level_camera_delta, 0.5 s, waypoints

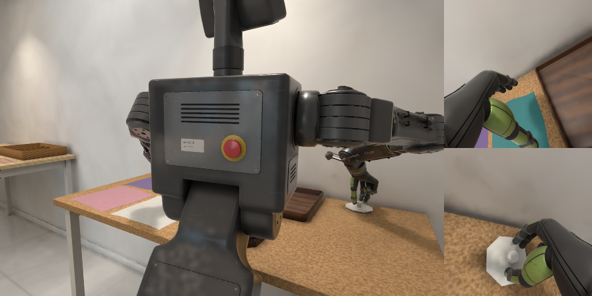R 539 345 992, 0 100 0, 84 0 54, 44, tips 15 17 125, 24 76 126, 6 77 126, -10 40 66, -22 39 60. L 43 176 1124, 0 100 0, -40 0 -91, 96, tips 15 12 123, 21 -106 124, 4 -106 125, -13 -107 122, -28 -104 102. Base. Camera 386, 0 14 99, 100 -1 0

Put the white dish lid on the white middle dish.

R500512500500499500499t500500500i500500500r500500500l500500500 L500500500 B500500501
